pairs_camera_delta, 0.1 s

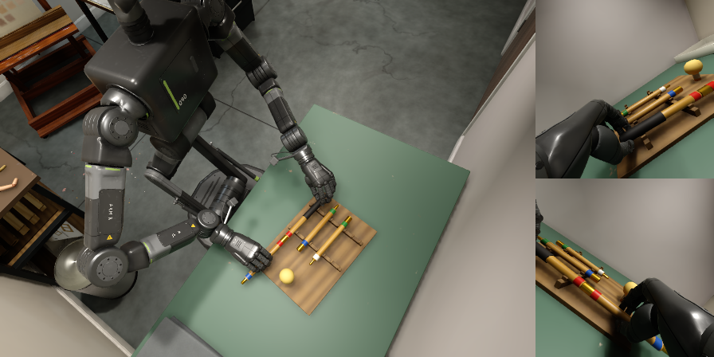R -4 253 1054, 57 56 60, 63 17 -76, 11, tips 14 31 124, 20 58 125, 3 55 125, -13 53 122, -28 54 109. L 178 71 1115, 26 82 51, -49 -34 80, 14, tips 15 -32 124, 21 -62 127, 3 -60 126, -12 -48 117, -28 -55 110. Base. Camera 1860, -11 -45 -89

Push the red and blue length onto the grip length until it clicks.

R: position x=+3 y=-3 z=+1 grip=-11 thumb thumb_x=+0 thumb_y=+17 thumb_z=-6 index index_x=+0 index_y=-9 index_z=-3 middle middle_x=+1 middle_y=-5 middle_z=-3 ring ring_x=+0 ring_y=-2 ring_z=-1 little little_x=+0 little_y=+0 little_z=+0 | L: grip=-14 thumb thumb_x=+3 thumb_y=-26 thumb_z=-10 index index_x=-1 index_y=+16 index_z=-5 middle middle_x=+1 middle_y=+9 middle_z=-4 ring ring_x=+0 ring_y=+0 ring_z=+0 little little_x=+0 little_y=+0 little_z=+0 | base forward=+0 left=+0 turn_left=+0.0
